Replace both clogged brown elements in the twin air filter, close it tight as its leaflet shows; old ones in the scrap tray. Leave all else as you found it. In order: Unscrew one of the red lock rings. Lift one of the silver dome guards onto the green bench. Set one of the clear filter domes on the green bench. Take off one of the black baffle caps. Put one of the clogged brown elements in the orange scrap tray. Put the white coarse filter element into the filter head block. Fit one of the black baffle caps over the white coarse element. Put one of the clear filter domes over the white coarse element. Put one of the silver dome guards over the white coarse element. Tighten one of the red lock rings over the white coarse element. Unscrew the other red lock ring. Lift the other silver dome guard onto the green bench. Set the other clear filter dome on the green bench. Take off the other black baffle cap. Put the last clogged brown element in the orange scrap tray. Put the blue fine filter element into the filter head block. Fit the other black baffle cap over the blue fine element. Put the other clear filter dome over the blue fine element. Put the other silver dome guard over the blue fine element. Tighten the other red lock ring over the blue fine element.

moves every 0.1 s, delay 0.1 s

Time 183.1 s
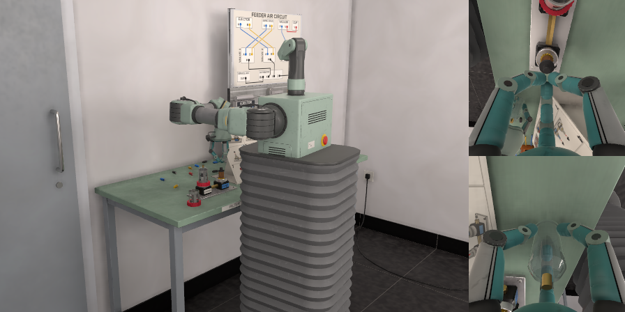C514 R531654764500600500540500408032t500477647i521512646m479512646e587580802 L482625742500600499401500511005t500512645i509495645m491495645e447561682

Lt500502501i502499501m497498501
R501499499 Li504498502
hold
hold
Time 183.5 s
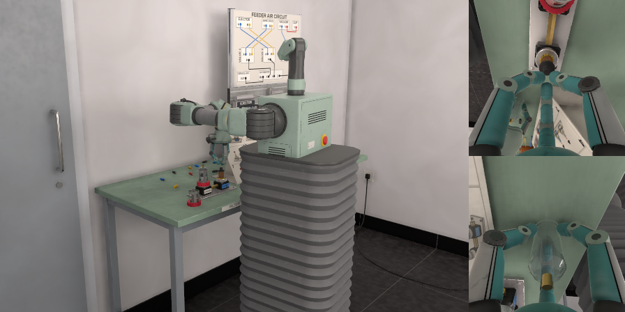C514 R531655764500600500540500408032t500477647i521512646m479512646e587580802 L483627743500600500401500511010t500513647i511494646m489494646e447562682

hold
hold
R499499498 L499499497
hold
R499499498
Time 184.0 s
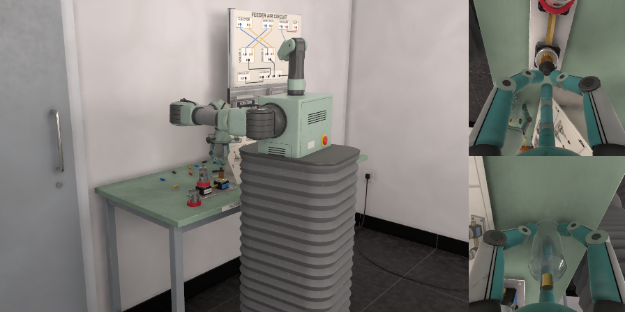C514 R531655764500600500540500408032t500477647i521512646m479512646e587580802 L482627742500600500401500511011t500514647i512493646m488493646e447562682

R499499498
hold
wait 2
Rt500505498i494496498m505497498 L500504499
Rt500499500i499500500m501500500 L500509499
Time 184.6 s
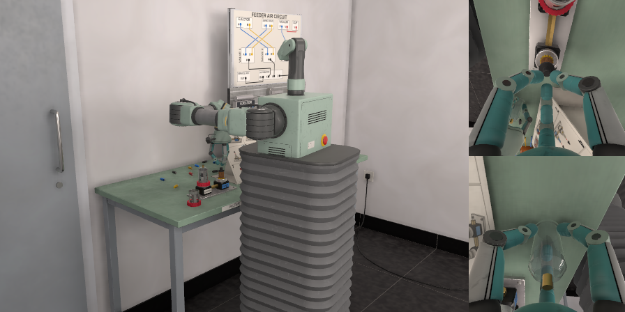C514 R530655763500600500540500408032t500477647i521512646m479512646e587581802 L482627742500600500401500511011t500514647i512493646m488493646e447563682

Rt500499500i501501500m499501500 L500513498
Rt500498500i502501500m498501500 L500514498
Rt500497500i503502500m497502500 L500513499
R500498499t500500499i500500499m500500499 L500512499
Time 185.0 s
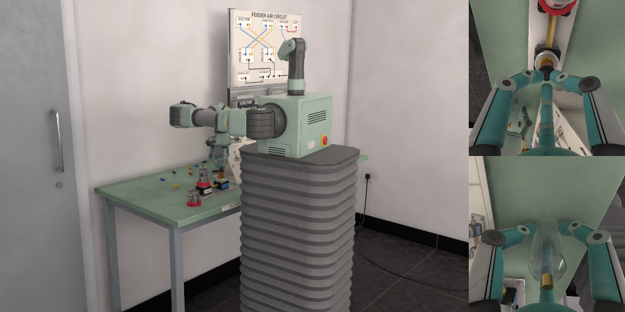C514 R530655763500600500540500408037t500474647i523513647m477513646e586581802 L482631742500600500401500511011t500514647i512493646m488493646e447566682

R501493499t500492500i506503500m493504500
R501486499i506503500m494503500
R500474499
R500464498 L500501498
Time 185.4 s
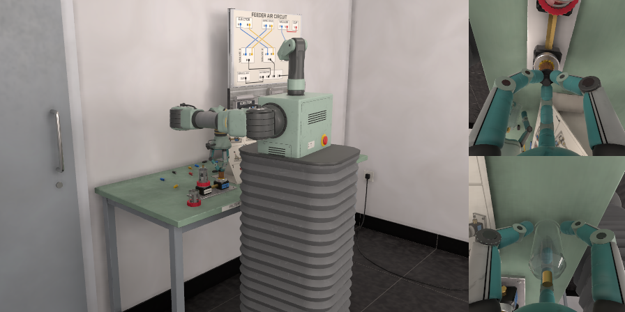C514 R531653763500600500540500408050t500467647i528516647m472517646e587579803 L482633742500600500401500511012t500514647i513493646m488493646e447567682

R499456499i501501500
R500455499e500475503 Li499500501m501501501
R500461499e500476503
R501471498e500482502
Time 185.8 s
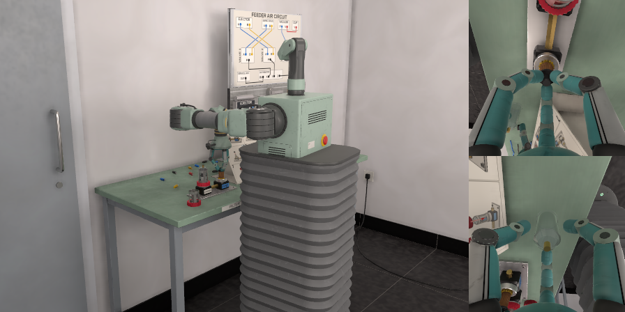C514 R530640764500600500540500408052t500466647i530517647m470517646e587572803 L482633742500600500401500511012t500514647i512493647m488493647e447567682

R501482498 Li499500500
hold
Lm501500500
Lt500495500i498500500
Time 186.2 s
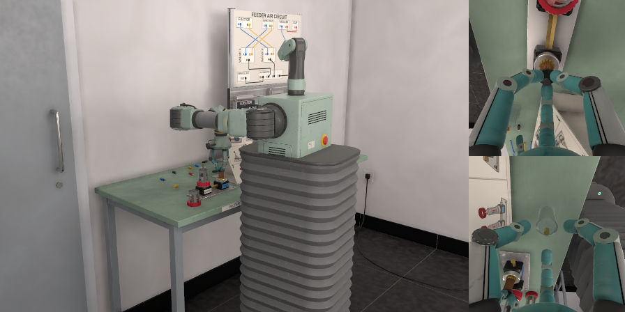C514 R531634763500600500540500408052t500466647i530517647m470517646e587569804 L482633742500600500401500511012t500514647i512494647m488493647e447567682

Lt500494500i499500500
Lt500495498i493503497m507504497
Lt500486491i480511487m520512487
Lt500477483i469518475m531518474
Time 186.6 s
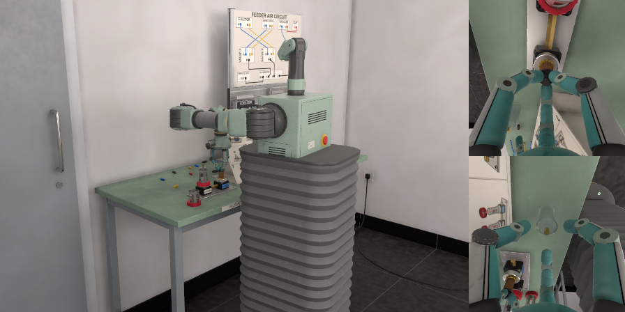C514 R530634763500600500540500408052t500466647i530517647m470517646e587569804 L482633742500600500401500511009t500512647i511494646m489493647e447567682

Lt500473481i467519471m533519471
Lt500475483i467518472
L500496498
L501492498
L501487498
L501484498
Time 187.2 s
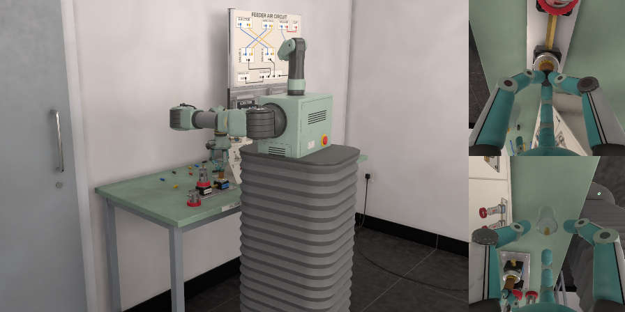C514 R530634764500600500540500408052t500466647i530517647m470517646e587569804 L482633742500600500401500511007t500511646i511495646m490494646e447567682

L501487498
hold
L500496499
hold
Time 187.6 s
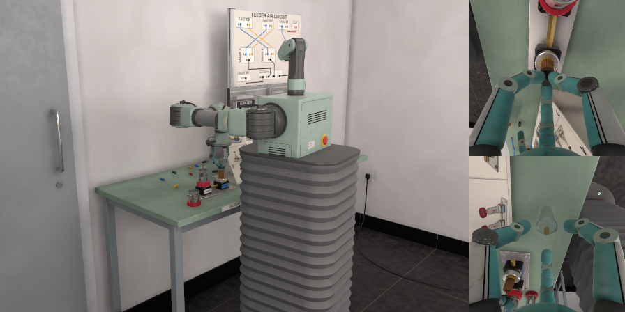C514 R530634763500600500540500408052t500466647i530517647m470517646e587569804 L482629742500600500401500511007t500511645i511495646m490494646e447564682

hold
hold
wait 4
R494497496t500505500i495497500m504498501 L499491499
R487495492 L495483499501501500500
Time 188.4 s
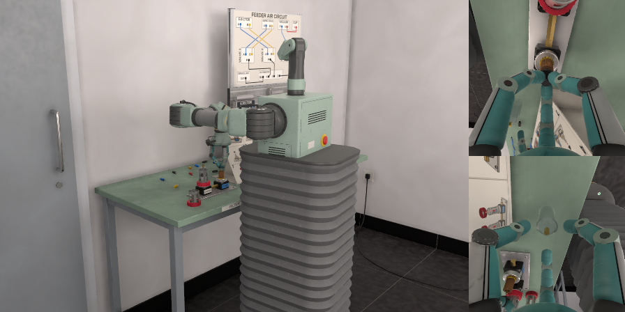C514 R530634763500600500540500408052t500466647i530517647m470517646e587569804 L482629742500600500401500511007t500511645i511495646m490494646e447564682

R474492486t500505500m504498500 L482475502503503500500i467516472
R463490481t500503499i497498499m503498499 L466473504504506501500
R451488477t500507498i492495497m508495497 L448476507507508502500
R444487474t500501500i499500500m501499500 L436482510508510503500
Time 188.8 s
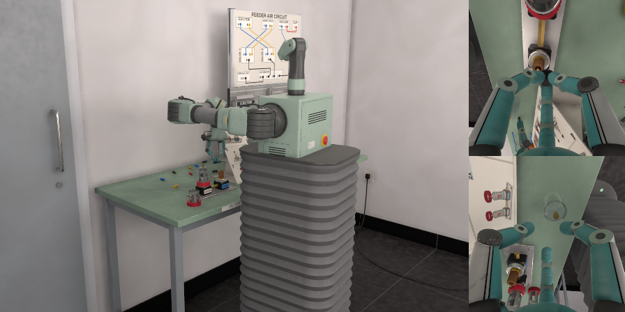C514 R520632759500600500540500408038t500473646i523513646m476514646e573569803 L474621744499600504401498516007t500510645i510494646m490494646e444558678

R440486472t500499501i501501501 L430486511509511503500
R440485471t500497501 L428489511509512504500
R440484471 L428489511510512504500
R441486471 L428489511510512505500
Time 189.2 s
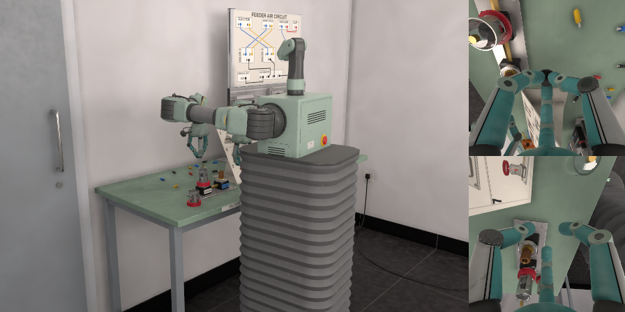C514 R503628752500600500540500408039t500472647i524514647m476514646e557568800 L454618748497599512404494526007t500510645i510494646m490494646e441557673

R445491473 L427489511510512505500
R451498476 L428489511509512506500
R466507483 L430490510509511506500
R481513490 L437490510508510506500m533517473
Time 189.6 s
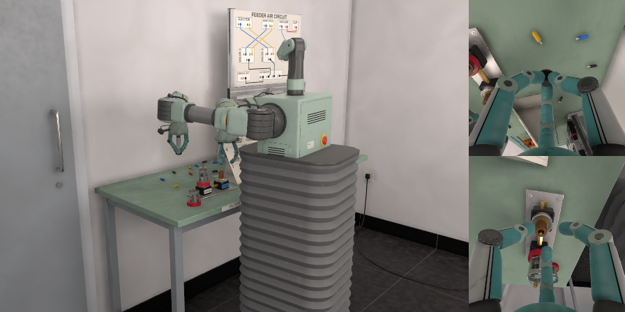C514 R484626743501600500540500408039t500472647i524514647m476514646e535567791 L427615753495597524409485539007t500510645i510494646m490494646e438557668

R493511496 L449492508507508505500
L464493506505506504500
L479496503
R501500499 L490497500502502502500
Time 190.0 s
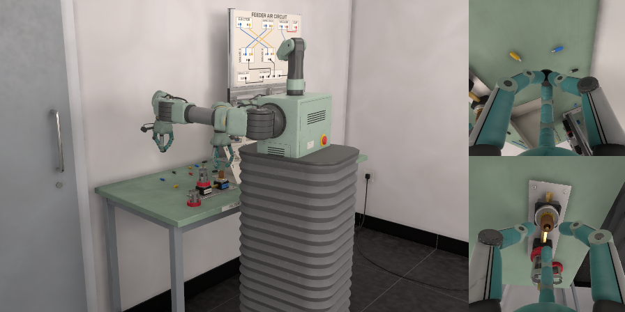C514 R482629742500600500540500408039t500472647i524514647m476514646e534569789 L413613756493595531413479545007t500510645i510494646m490494646e439558670

hold
hold
hold
hold
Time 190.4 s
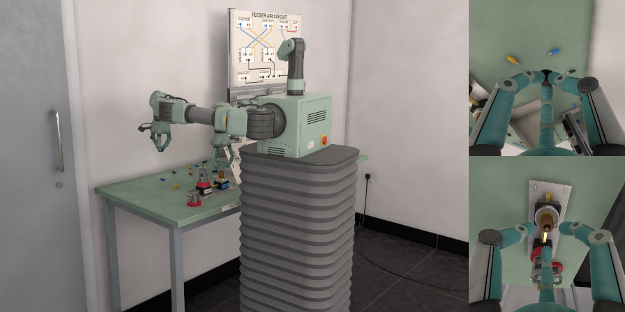C514 R482629742500600500540500408039t500472647i524514647m476514646e534569789 L412613756492595531414478545007t500510645i510494646m490494646e439558670

hold
L502498499
R502499500 L503498499
hold
L503498499
hold
L502499499
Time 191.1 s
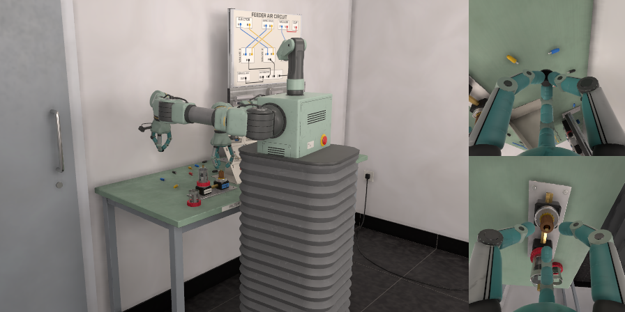C514 R482629742500600500540500408039t500472647i524514647m476514646e534569790 L413613756492595532414478545007t500510645i510494646m490494646e439558670

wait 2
R501503499
R501508499
R501515499
R501519499
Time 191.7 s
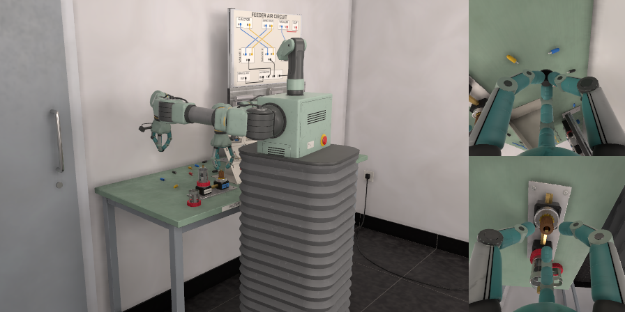C514 R482632742500600500540500408039t500472647i524514647m476514646e534570790 L413613756492595532414478545007t500510645i510494646m490494646e439558670

R501519499 Lt500476484i466516472m534516472
R501516499
R500510499
hold
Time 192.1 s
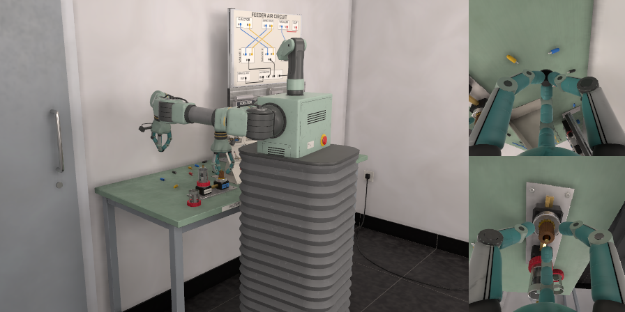C514 R482638742500600500540500408039t500472647i524514647m476514646e534574789 L413613756492595531414478545007t500510645i510494646m490494646e439558670

hold
Rt500504500i496498500m503498500
Rt500505500i496497500m504498500
Rt500505500i496497500m504498500
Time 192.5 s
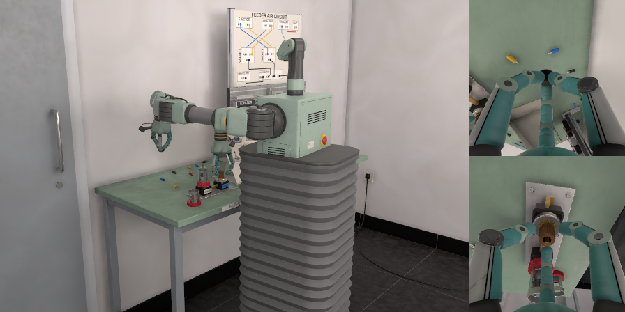C514 R482638742500600500540500408034t500475647i521513647m478513647e534575789 L413613756492595532414478545007t500510645i510494646m490494646e439558670

Rt500505500i495497500m504498500
Rt500505500i495498500m504498500
Rt500505500i495498500m504498500
Rt500505500i495497500m504498500
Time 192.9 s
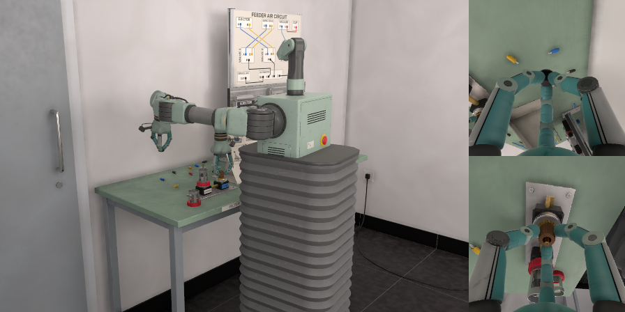C514 R482638742500600500540500408023t500481647i516510647m482510647e534575789 L413613756492595532414478545007t500510645i510494646m490494646e439558670

Rt500505500i495497500m504498500
Rt500501499i498498499m501499499
Rt500506497i492495495m507496496
R501499499t500511494i486492491m513492492
Rt500514493i483490490m516491491
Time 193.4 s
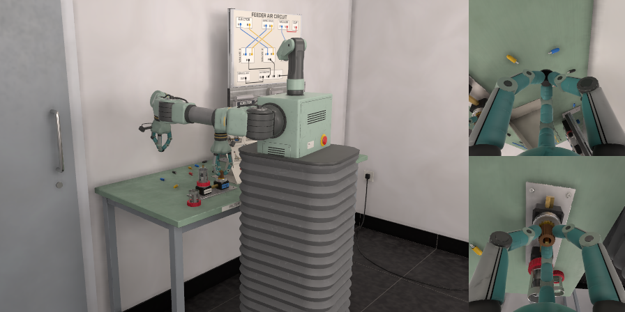C514 R482638742500600500540500408019t500483647i514509647m484509646e534575789 L413613756492595532414478545007t500510645i510494646m490494646e439558670

Ri485491491
hold
Rt500512494
Rt500508496i490493494m511494495
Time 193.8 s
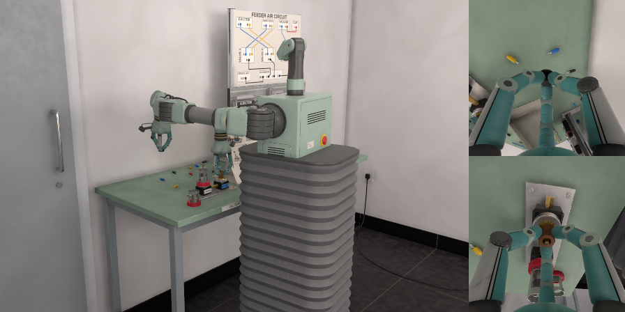C514 R482638742500600500540500408018t500483646i514509646m484509646e534575789 L413613756492595532414478545007t500510645i510494646m490494646e439558670

hold
hold
R501491499 L505499493499499499500
R501482499 L510499485498497499500
R501469499 L519500473496495498500
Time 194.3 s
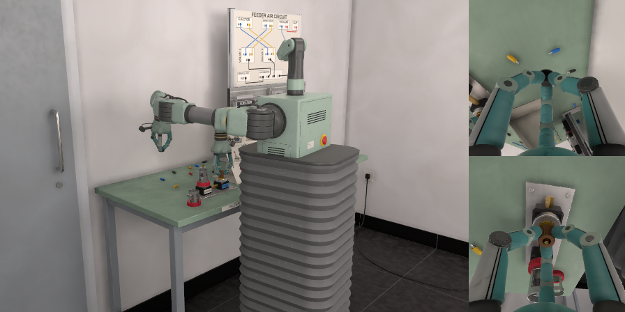C514 R482636742500600500540500408018t500483646i514508646m484509646e534573789 L413613755492595531413479545007t500510645i510494646m490494646e438558668

R503461500 L526500462495493497500
R511459509 L533501452493491495500
R523463520 L537501445493490495500t500477485i466515472
R540475538 L540502442492489495500
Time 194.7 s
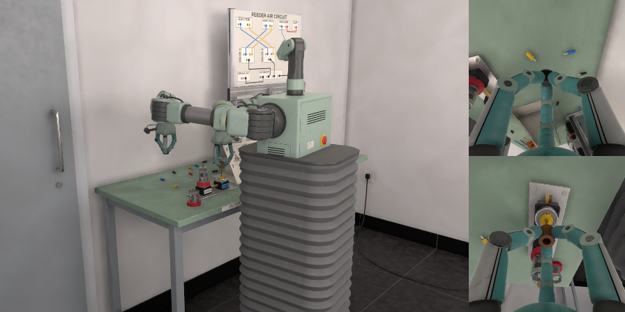C514 R484626744500600500540500408018t500483646i514508646m484509646e535567790 L421613744493597525409484539007t500510645i510494646m490494646e434556660

R555486551 L541502441491489495500
R565494561 L542503441490489495500
R569498564 L542503441490489495500
R570499565 L541503441491489496500
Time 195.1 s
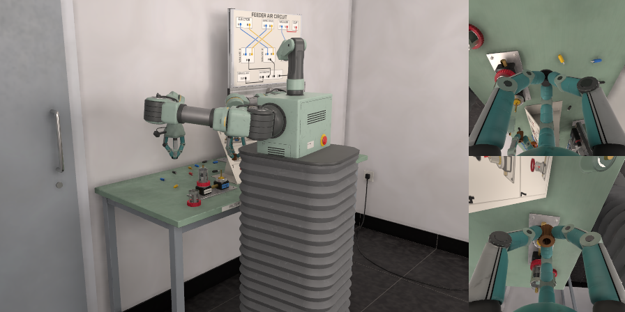C514 R503621762500600500540500408018t500483646i514508646m484509646e562562801 L435615723496599514404492527007t500510645i510494646m490494646e430554644

R570499565 L540502441491489496500
R570499565 L538502444491489496500
R569499565 L535502448491490496500
R569500565t500510496i489493494m512494494 L528502458493492497500
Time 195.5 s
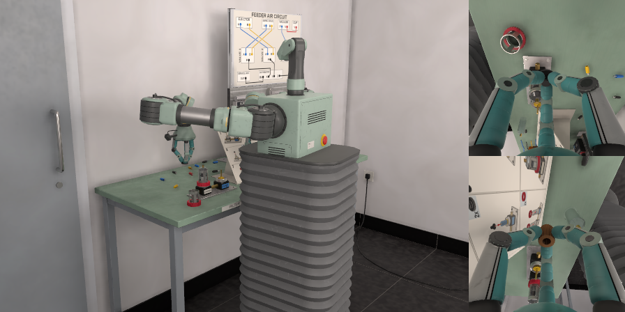C514 R525621783499600500540500408018t500483646i514508646m484509646e593562803 L447616704498600505401497516007t500510645i510494646m490494646e428553634

R569500565t500509496i490493495m511495495 L521501469495494498500
R569499565t500510496i488492494m513494494 L512500482
R569499565t500509496i490493495m511494495 L506500491498498499500
R570499564i488493494 L502499496
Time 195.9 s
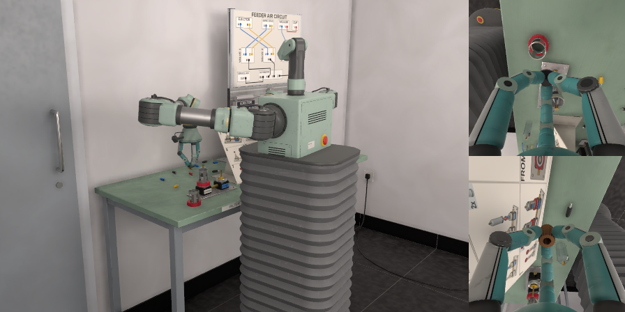C514 R547622805499600500540500408018t500483646i514508646m485509646e618562797 L453616697499600501401499511007t500510645i510494646m490494646e428554631

R570499564t500511495i487492492m513492493
R570499564t500509496i489493494m510494495
R570499565i489493494m511494495
R569499565t500511495i487492493m513493493
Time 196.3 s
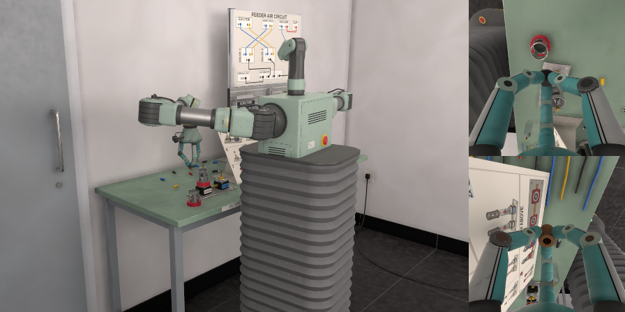C514 R569622826499600499540500408018t500483646i514508646m484509646e631563790 L453616697500600500401500511007t500510645i510494646m490494646e428554631

R569499565t500512494i486491492m515492492
R569501564t500513494i485490491
R566505561
R554519550m515491492
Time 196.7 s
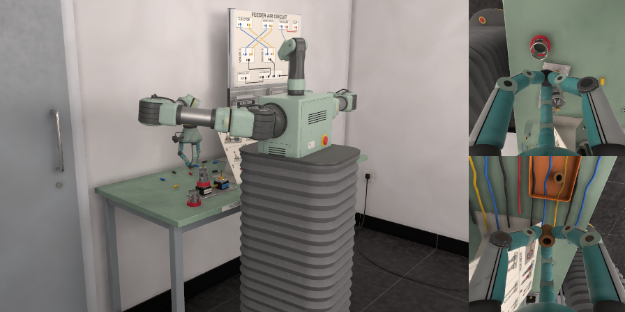C514 R592623847499600499540500408018t500484646i514508646m484509646e633563789 L453616697500600500401500511007t500510645i510494646m490494646e428554631

R540532537
R523536521
R511531510
R503519503
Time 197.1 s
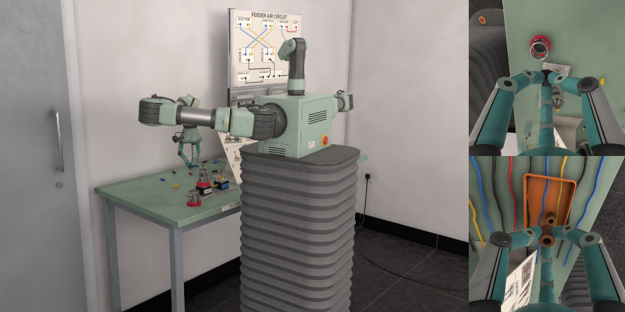C514 R602633856500600499540499408018t500484646i514508646m484509646e629565791 L453616697500600500401500511007t500510645i510494646m490494646e428554631

Rt500510495i487492493m513493493
Rt500508496i490493495m511494495
R500499498
hold
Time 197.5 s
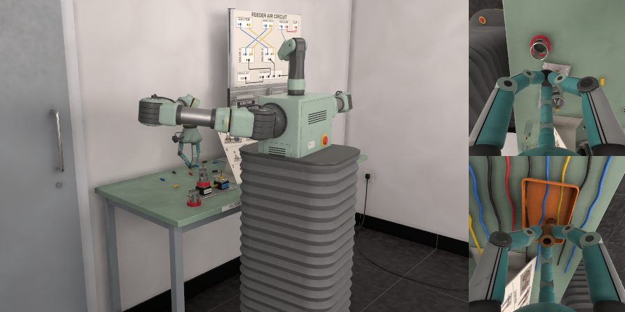C514 R602636857500600500540500408018t500483646i514508646m484509646e629565792 L453616697500600500401500511007t500510645i510494646m490494646e428554631

Rt500509496
Lt500478486m535515472
hold
R499498498 L499500498
hold
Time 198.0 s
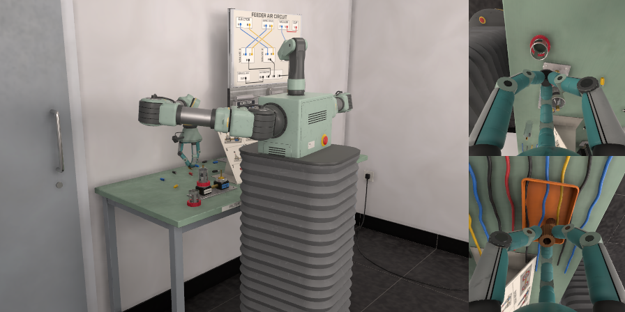C514 R602636857500600500540500408018t500483646i514508646m484509646e629565792 L453616697500600500401500511007t500510645i510494646m490493646e428554631

hold
hold
hold
R500500501500509500500
R500503504500519500500
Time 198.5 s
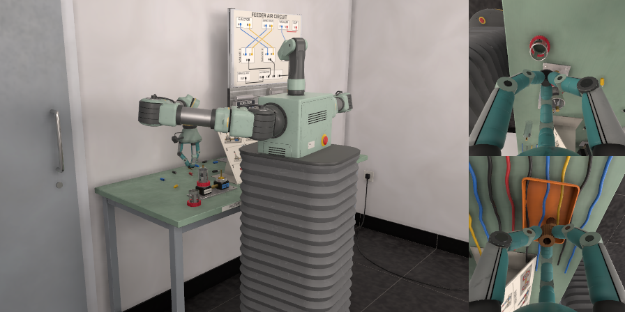C514 R602636857500600500540500408018t500483646i514508646m484509646e629565792 L452616697500600500401500511007t500510645i510494646m490493646e428554630

R499507508500533500500
R498510511500543500500
R498517512500544500500
R498523510500539500500t500510495i487493493m512493494
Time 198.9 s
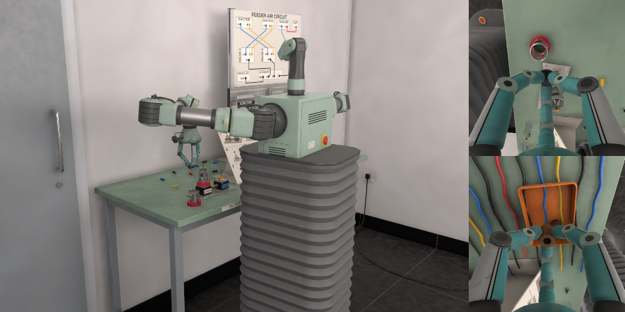C514 R602639859500600500505500400018t500483646i514508646m484509646e624567794 L452616697500600500401500511007t500510645i510494646m490493646e428554630

R500528506501526500500t500511495i486492492m513492493
R500529502501514500500t500510496i487493493m512493494
R501525500t500509497i489493495m510494495
R501518499t500509496
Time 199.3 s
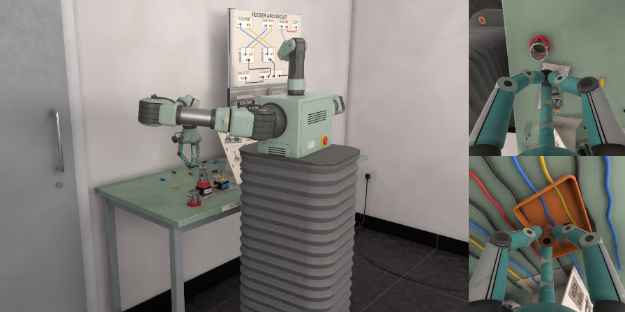C514 R601648862500600500477500403018t500483646i514509646m484509646e619570796 L452616697500600500401500511007t500510645i510494646m490493646e428554630

R500510499
Ri489493494
hold
hold
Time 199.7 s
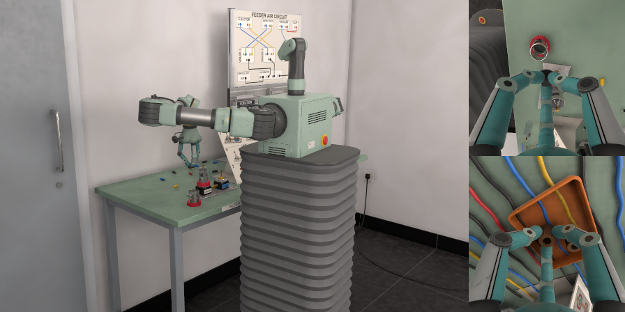C514 R601652862500600500476500403018t500483646i514509647m484509646e618571796 L452616697500600500401500511007t500510645i510494646m490493646e428554630

hold
Rt500504498i494496497m506497498
Rt500501500i500500501m501500500
Rt500499500i501501500m499501500
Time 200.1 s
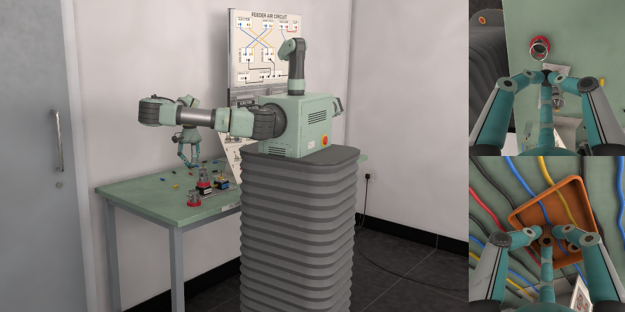C514 R601652862500600500477500403019t500483647i515509647m484509647e618571796 L452616697500600500401500511007t500510645i510494646m490493646e428554630

Rt500498500i502501500m498501500
Rt500496499i503502499m497502499
Rt500495500i506503500m496502500
Ri505502500
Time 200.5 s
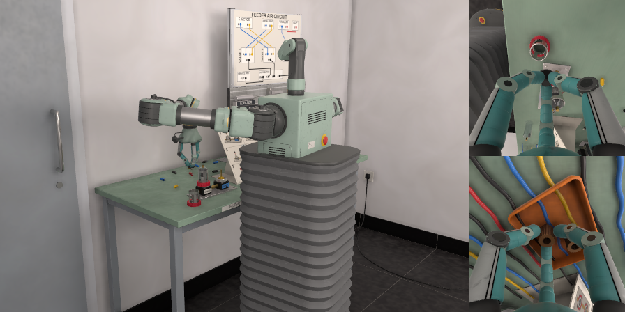C514 R601652862500600500477500403027t500479646i518511647m481511646e618571796 L452616697500600500401500511007t500510645i510494646m490493646e428554630

Ri503501500m499501500
R500494498t500495500i504502500m496502500
R500487498
R500474497
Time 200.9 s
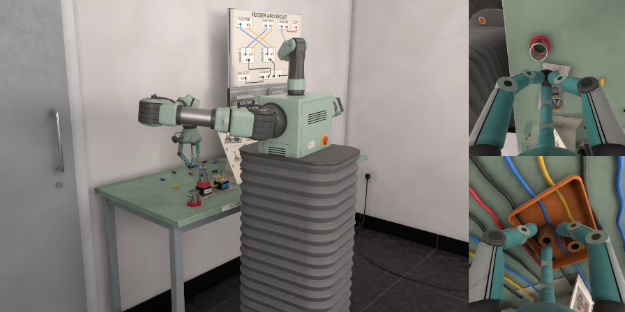C514 R601652862500600500477500403035t500474647i522513647m478512646e618571796 L452616697500600500401500511007t500510645i510494646m490493646e428554630

R499460497500499500500
R493455487500493500500m500501500
R483461472500484500500
R472469456500474500500
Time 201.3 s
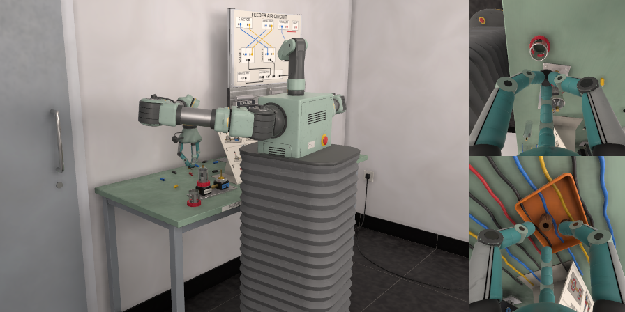C514 R599639859500600500483500402039t500472647i524514647m476514646e624567794 L452616697500600500401500511007t500510645i510494646m490493646e428554630

R463475442500465500500
R458477433500459500500
R454477427499456500500
R453477425499454500500
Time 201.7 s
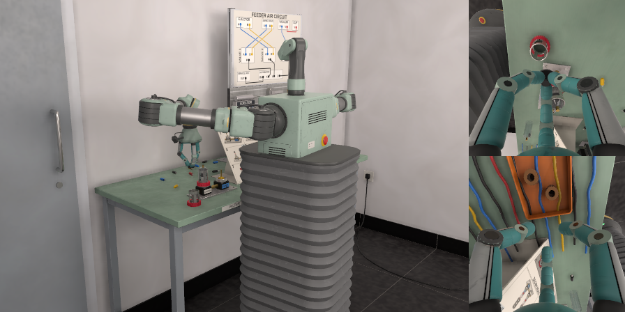C514 R587632840500600501523501403039t500472647i524514647m476514646e634564788 L452616696500600500401500511007t500510645i510494646m490493646e428554630

R452477424499454500500
R453478424499454500500
R453478425499454500500 Lt500479487i465515471m535516471
R454479427499456500500
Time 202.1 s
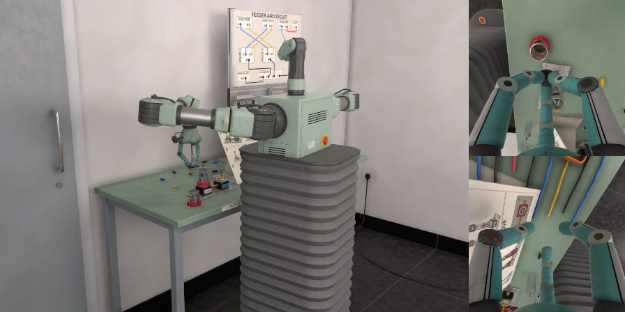C514 R573626820500600501563501422039t500472647i524514647m476514646e636563787 L452616697500600500401500511007t500510645i510494646m490493646e428554631

R459481435499460500500
R465484444499466500500
R473487457499474500500
R481490469499481500500
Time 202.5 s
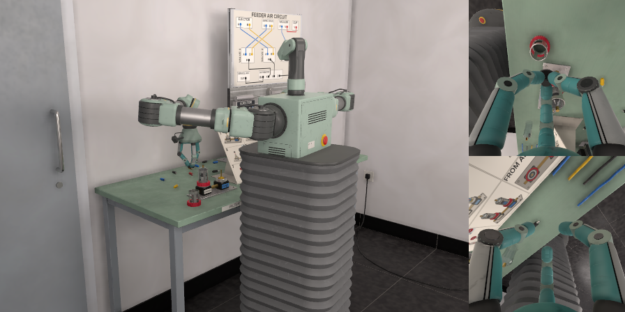C514 R560620800500600501590500456039t500472647i524514647m476514646e631563790 L452616697500600500401500511007t500510645i510494646m490494646e428554631

R489494481
hold
hold
hold
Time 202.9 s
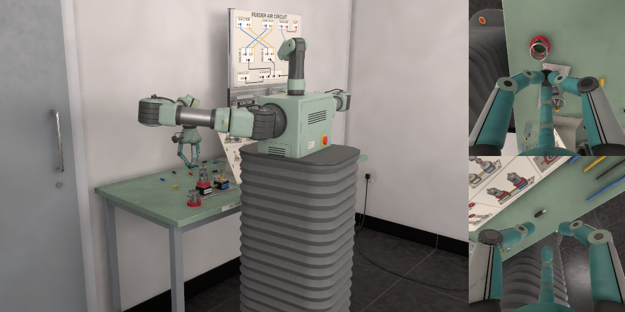C514 R556619794500600500595500467039t500472647i524514647m476514646e627564793 L452616697500600500401500511007t500510645i510494646m490494646e428554631

hold
R500498499 L500498499
R500494499e498496501 L500494499e500496501
R500487499e498489501 L500487499e500489501
R500478498e498480501 L500478498e500480501
R501469498e498474501 L500470498e500472501
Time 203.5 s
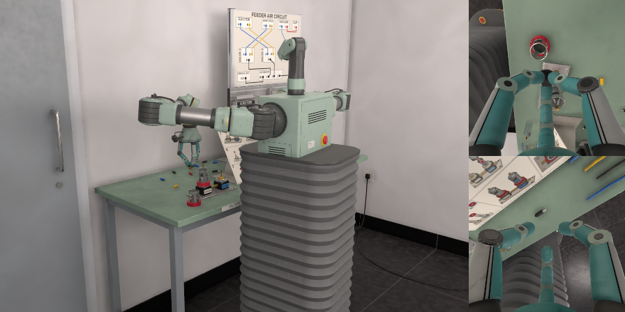C514 R556617794500600500595500467039t500472647i524514647m476514646e627561793 L452614697500600500401500511007t500510645i510494646m490494646e428551631

R501464498e498470501 L501465498e500468501
R501464499e498469501 L501465498e500467501
R500465499e498469501 L501465499e500468501
R500467499e498469501 L500467499e500469501
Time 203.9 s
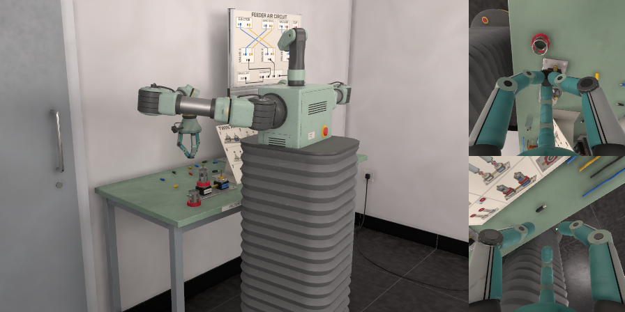C514 R556607794500600500594500467039t500472647i524514647m476514646e627554793 L452605697500600500401500511007t500510645i510494646m490494646e428543631

R500469498e498470501 L500469499e500470501
R500470498e498471501 L500471498e500471501
R500473498e498472501 L500474498e500474501
R500479499e498475501 L500479498e500479501
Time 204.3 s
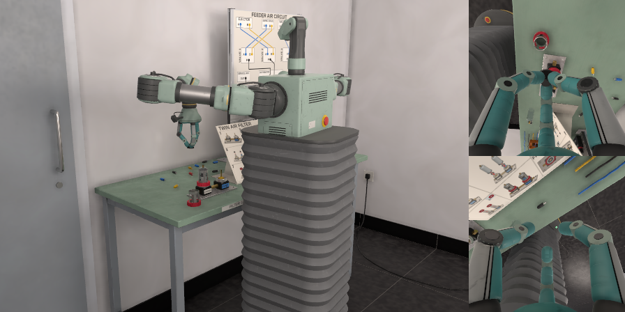C514 R556596794500600500594500467039t500472647i524514647m476514646e627542793 L452594697500600500401500511007t500510645i510494646m490494646e428531631

hold
hold
R501498498
hold
